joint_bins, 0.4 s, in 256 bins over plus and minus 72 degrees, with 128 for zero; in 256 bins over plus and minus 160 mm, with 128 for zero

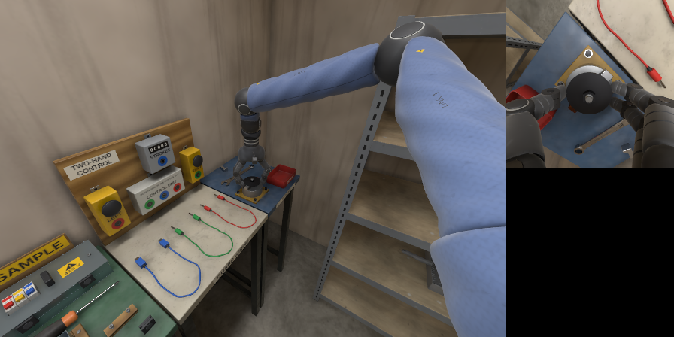R joints 117 27 -126 91 -67 24 69, 852 -191 72, -1 -1 -100, 13 99 -1, 71, tips 0 -49 176, 15 44 175, -15 45 177. Torso joints 595. Base. Head -13 31. Camera 144 -26 583, 83 -20 -53, -23 -97 0

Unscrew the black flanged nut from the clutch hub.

129 128 129 128 127 129 128 141 128 123 128 128 134 129 128 132 128 128 128 128 128 128 128
